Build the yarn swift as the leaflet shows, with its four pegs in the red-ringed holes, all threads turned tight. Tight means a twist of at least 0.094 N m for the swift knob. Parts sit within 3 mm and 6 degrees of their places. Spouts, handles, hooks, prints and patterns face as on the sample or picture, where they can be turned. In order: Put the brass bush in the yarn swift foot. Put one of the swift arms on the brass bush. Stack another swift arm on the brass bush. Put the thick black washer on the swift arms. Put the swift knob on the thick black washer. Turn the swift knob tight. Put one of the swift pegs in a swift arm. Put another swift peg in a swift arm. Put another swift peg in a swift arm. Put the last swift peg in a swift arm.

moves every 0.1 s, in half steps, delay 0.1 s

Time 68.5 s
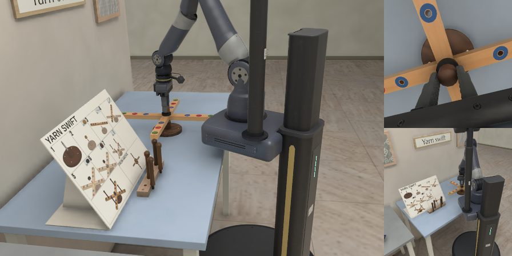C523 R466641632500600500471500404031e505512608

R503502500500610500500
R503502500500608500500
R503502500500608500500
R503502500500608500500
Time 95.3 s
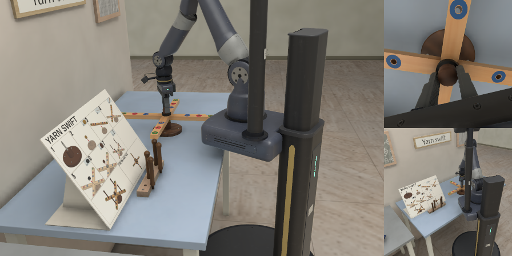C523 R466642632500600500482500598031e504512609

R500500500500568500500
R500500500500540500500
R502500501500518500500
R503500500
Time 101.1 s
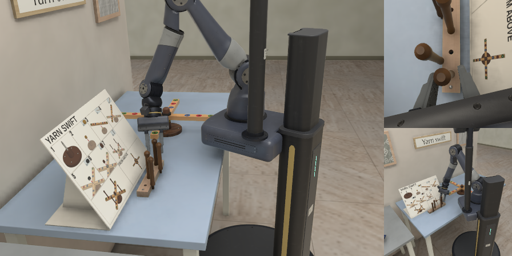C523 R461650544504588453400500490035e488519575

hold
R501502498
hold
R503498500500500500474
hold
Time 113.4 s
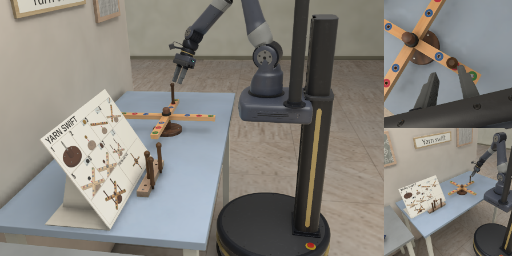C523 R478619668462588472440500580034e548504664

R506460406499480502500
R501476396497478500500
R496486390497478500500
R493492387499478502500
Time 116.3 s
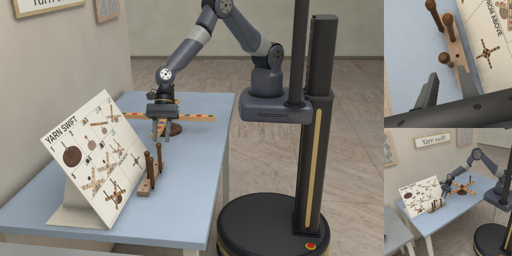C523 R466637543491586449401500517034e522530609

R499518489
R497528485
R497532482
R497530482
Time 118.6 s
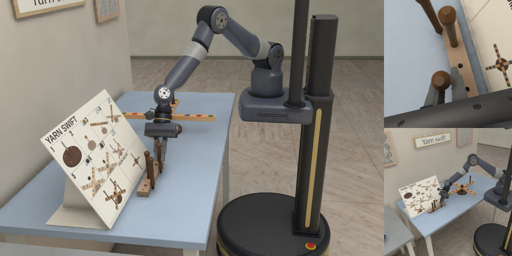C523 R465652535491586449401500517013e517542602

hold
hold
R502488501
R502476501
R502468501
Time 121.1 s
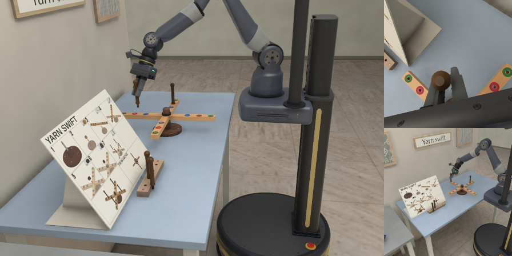C523 R436617615464586463429500571013e524516643

R467524598500522500500
R472536583500518500500
R479546566502514501500
R489542538502508501500
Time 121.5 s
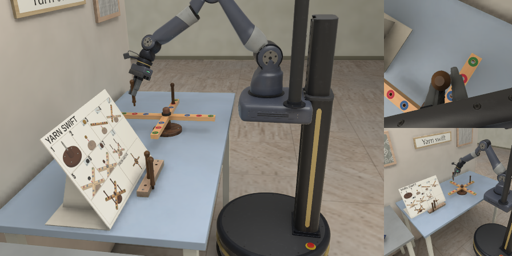C523 R429623634459586469440500580013e520519651

R498530514500504500500
R503516503
hold
hold
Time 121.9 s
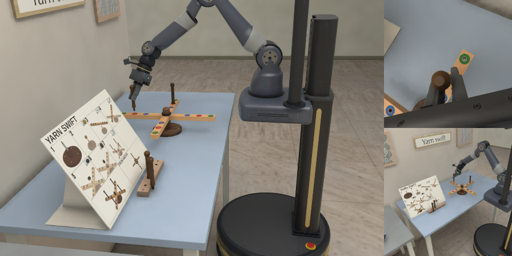C523 R428629638458586470442500582013e516523653

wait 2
R503506500
R503514500
R502518501
R503520503
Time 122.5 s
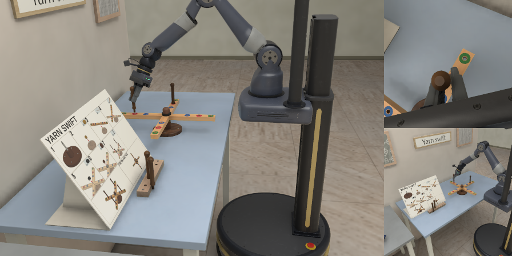C523 R428632637458586470442500582013e515524653

R503520503
R502520501
R503518500
R503516500
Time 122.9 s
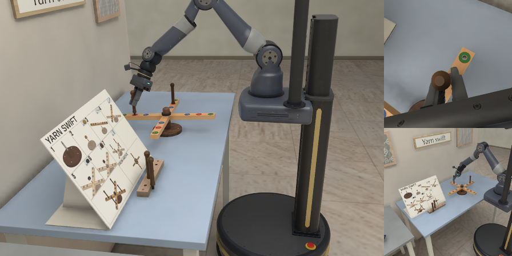C523 R428636638458586470442500582013e513526653

hold
hold
hold
R502510501500500500490
R502516501
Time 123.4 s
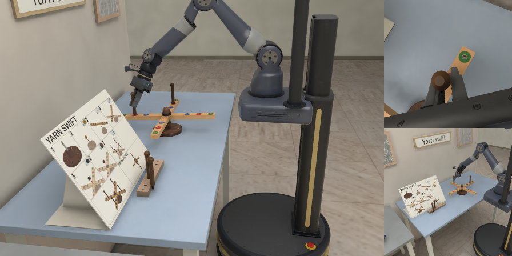C523 R428637638458586470442500582013e512527653

R500516500500500497500
R500512500
hold
hold
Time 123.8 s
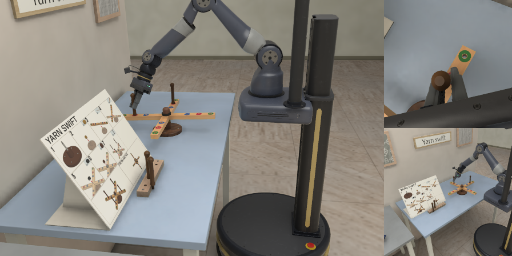C523 R428639638459586470442501582013e511528653

R503500500
R503490500500500503500
R503486500
R503484500
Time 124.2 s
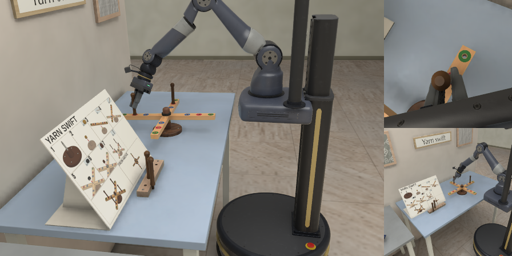C523 R428638638458586470442501582013e511528653

R503488500502500501500
hold
hold
hold
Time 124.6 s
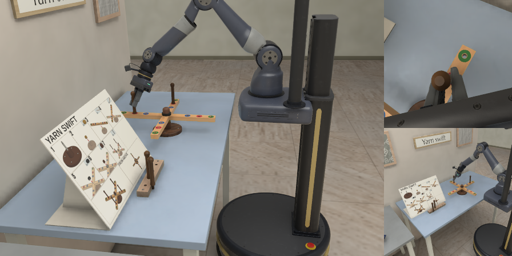C523 R428636637458586471442500582013e512526652

R502500501
R502504501500500500521
hold
hold
hold
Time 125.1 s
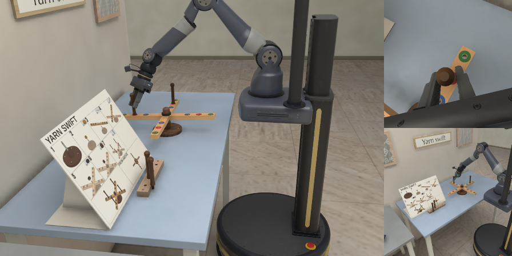C523 R428637637458586471442500582031e512527652

hold
R507488504
R514474509
R523456517
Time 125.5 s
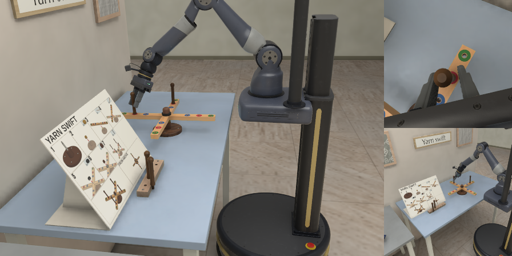C523 R429636638458586471442500582034e513526653

R530446517
R535440508499498502500
R539438494499494502500
R544446464500486500500
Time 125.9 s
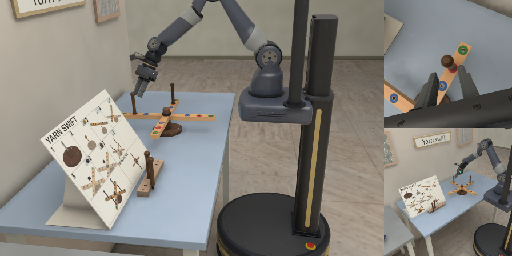C523 R435624640457585470442499581034e521518654

R545454431500480500500
R540468409498478499500
R535480399497476500500
R531490395499476502500
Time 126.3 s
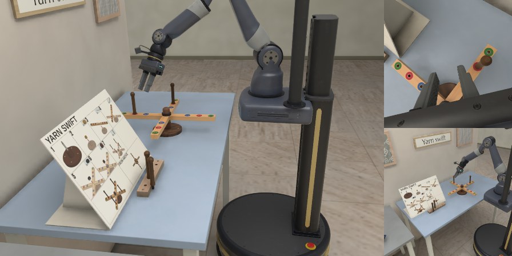C523 R444615624462585464430500572034e530511649

R529496394499476502500
R528500395497476500500
R525504393497476500500
R521506395499478502500
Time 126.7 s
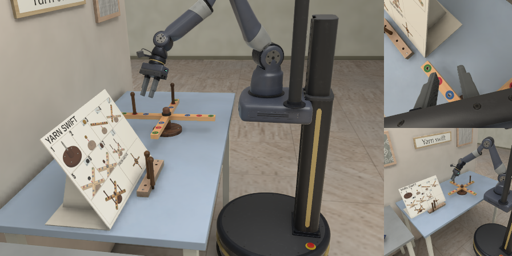C523 R450615600469585457418500558034e532511641

R521508395499478502500
R521512395497478500500
R518516398497478500500
R518518398497480500500
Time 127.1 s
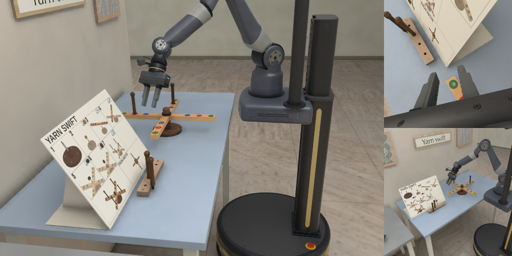C523 R454618577476584451410500543034e529515631

R518520395497480500500
R515524395497480500500
R514528399497480500500
R512534403499482502500
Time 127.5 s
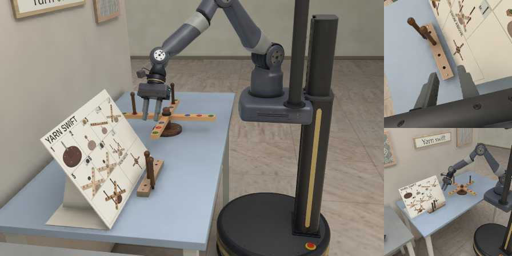C523 R457623554484584448404500529034e525522620

R509540406499484502500
R507546414497488500500
R502546429497492500500
R499538455
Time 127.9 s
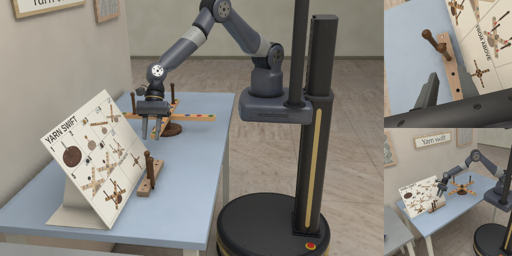C523 R459633533490583445402500518034e520533607

R498526477499498502500
R501510493
hold
hold
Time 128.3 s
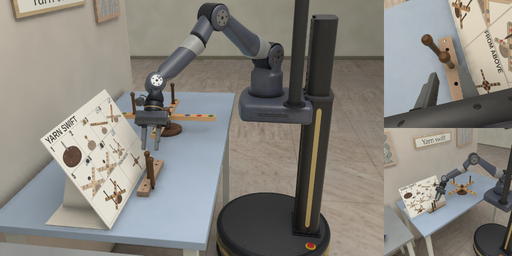C523 R458638528490583445401500517034e518540603

hold
hold
hold
R500496503
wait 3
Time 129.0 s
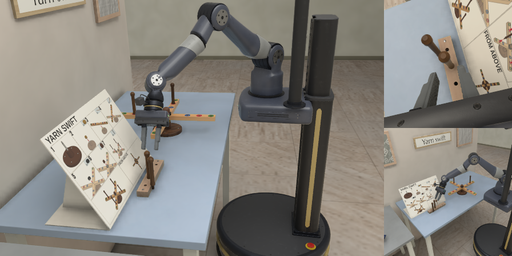C523 R458637529490583445401500517034e518540603

R501508496
R498520490
R496528483
R496530481
R498530480
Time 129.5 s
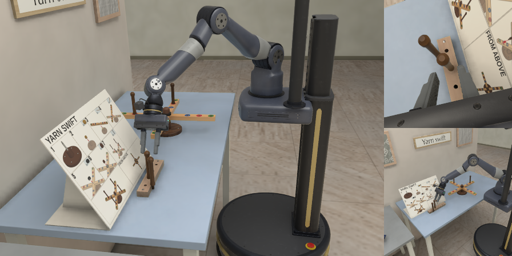C523 R457641526490583445401500517034e517544601

R499526483
R499524486
R499522486
R499520486
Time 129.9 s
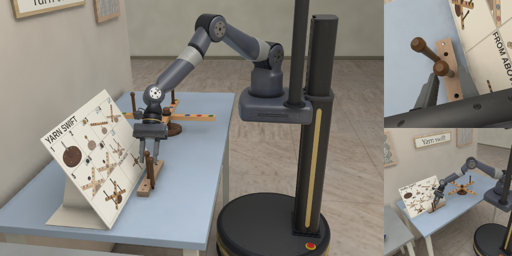C523 R456648522490583445401500517034e515550598

R500516487
hold
R500500500
R500498503500500500475
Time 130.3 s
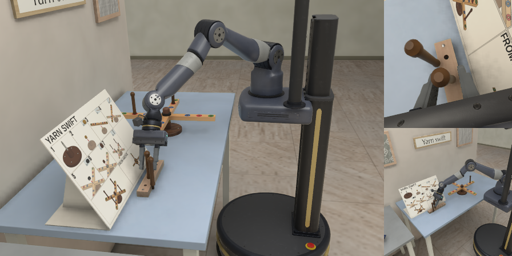C523 R456652519490583445401500517034e515554596

hold
hold
hold
hold
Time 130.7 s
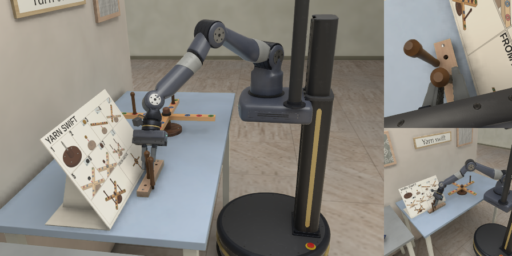C523 R456652519490583445401500517014e515554596

hold
R502498501500500500495
R502498501500500500504
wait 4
R502488501
R502476501
R503468503
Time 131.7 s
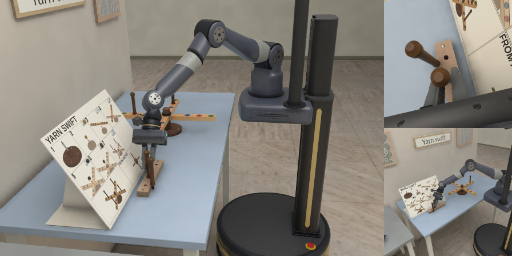C523 R456650519491583445401500517013e515554596

R503464503
R503456505
R507450514500502500500
R516440537500506500500
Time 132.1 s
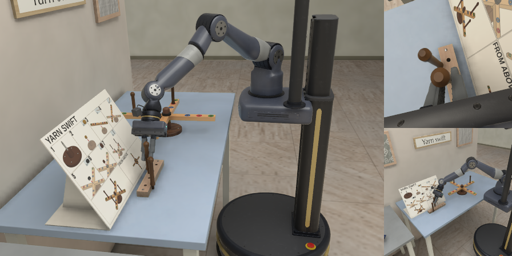C523 R456642520490583445401500517013e516549597

R525432558500508500500
R533438575500510500500
R537450583500512500500
R539456590500512500500
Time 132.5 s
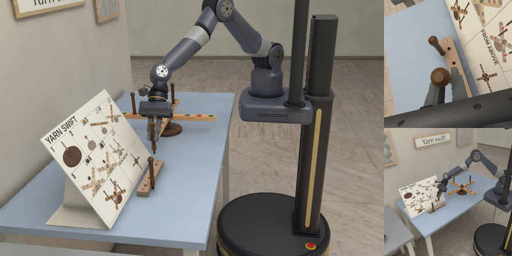C523 R462629533486583446403500524013e523533605

R542462593501512498500
R543468594501514498500
R541472594500514500500
R539476596500512500500
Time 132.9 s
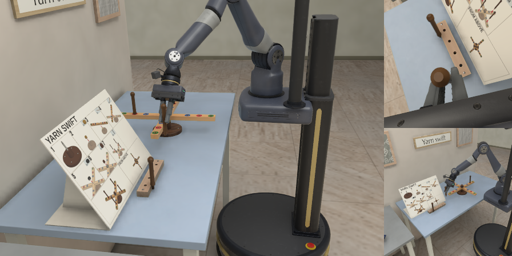C523 R471621553481583447406500534013e532517618

R541480597501512498500
R541482597501514498500
R541486597500514500500
R541490597500514500500
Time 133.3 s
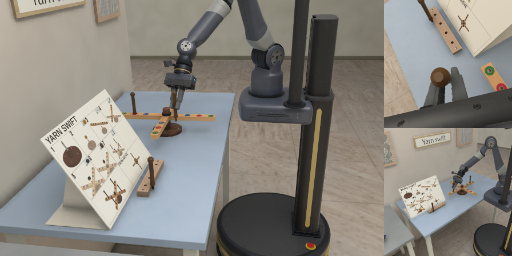C523 R480617574476583449410500543013e543507630

R542492599500514500500
R542496599503514500500
R542500599503514500500
R541506600500514500500
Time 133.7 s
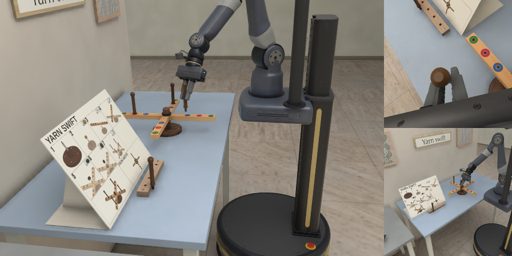C523 R489616595470583452415500552013e553501640

R540512599500514500500
R538522595501514498500
R537534589501512498500
R527544567500508500500
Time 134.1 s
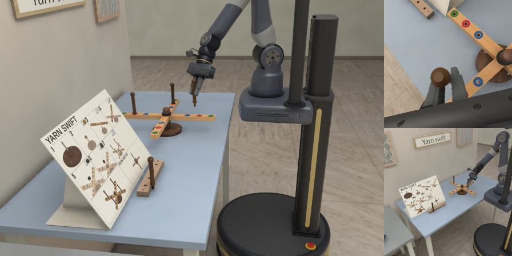C523 R498619616466583455421500561013e561499647

R518548544502506501500
R508538522
R504524508
R502512501
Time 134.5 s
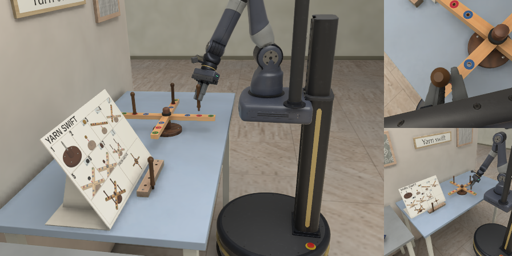C523 R501628624464583457423499564013e553501650

hold
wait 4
R500500500
hold
R500500500
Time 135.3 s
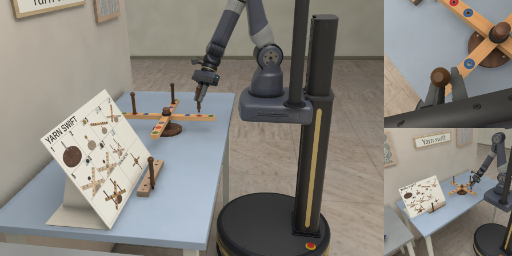C523 R501629624464583457423499564013e551502650

hold
hold
R500504500
R502510501
R502514501
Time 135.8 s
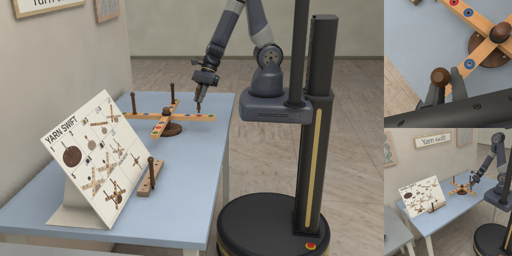C523 R501631624464583457423499564013e549502650

R502516501
R500518500
R502518501
R502518501
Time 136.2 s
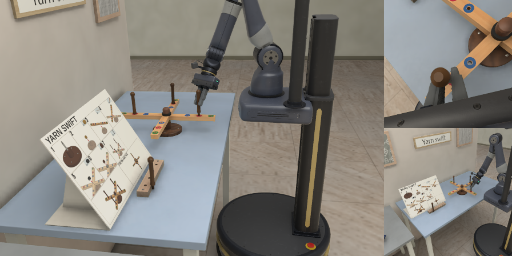C523 R501634624464583457423499564013e543504650

R500518503500502500500
R499516502
R500512500
R500508500
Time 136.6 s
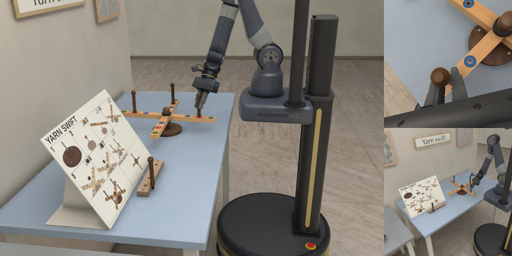C523 R501637624463583457424500564013e539506650

hold
hold
hold
R502506501500500500490
R502510501
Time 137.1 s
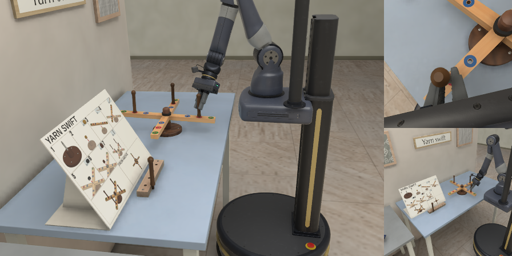C523 R501638624463583457424499564013e538507650

R502510501502500501500
R500508500
hold
R500504500
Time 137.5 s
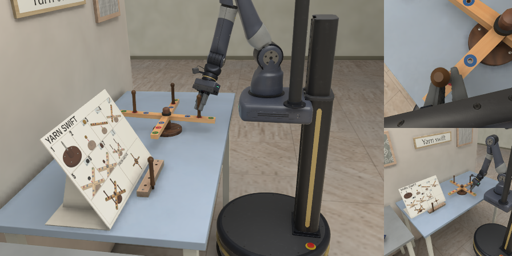C523 R501639624462582458424498564013e537508649

R500498500
R500490503500500497500
R500486503
R500486503
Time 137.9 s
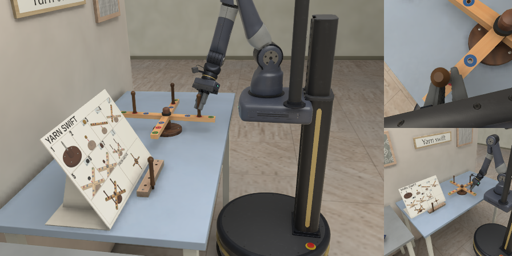C523 R501638624463583457423499564013e538507649

hold
hold
hold
R500502500
R500504500498500499521
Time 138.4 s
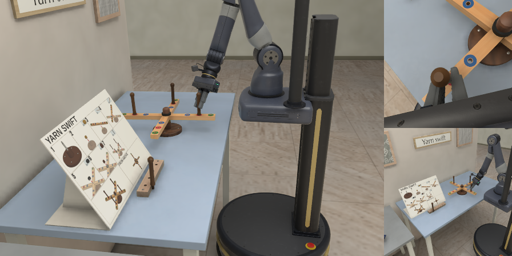C523 R501637624463583458424499564013e540506650

hold
hold
R502500501
hold
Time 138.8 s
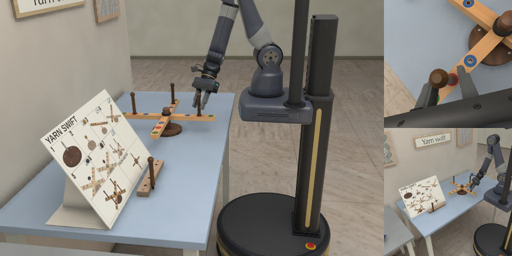C523 R501637624464583457424500564034e539506650

R506490505
R511480512
R517464520
R521450525
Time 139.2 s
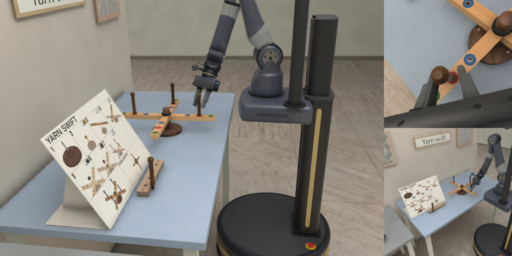C523 R502635625464583457423500564034e543505650

R520440522500498500500
R517436511
R504436483500496500500
R492438454501494498500
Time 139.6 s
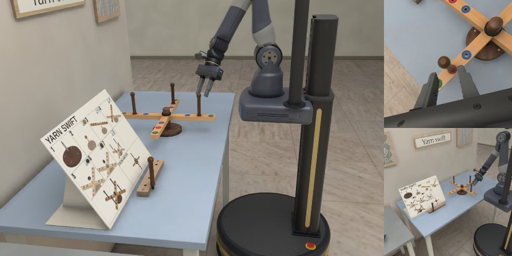C523 R506623629464583457423500564034e563498652

R477452428501494498500
R468466410501494498500
R463480398501492498500
R463488395500492500500
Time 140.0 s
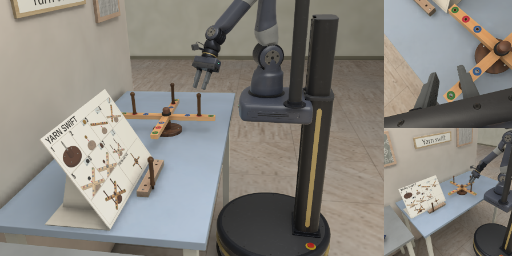C523 R502612615467584457420500560034e573497649

R463498398498494499500
R463502398498494499500
R463506398500494500500
R462510400500494500500
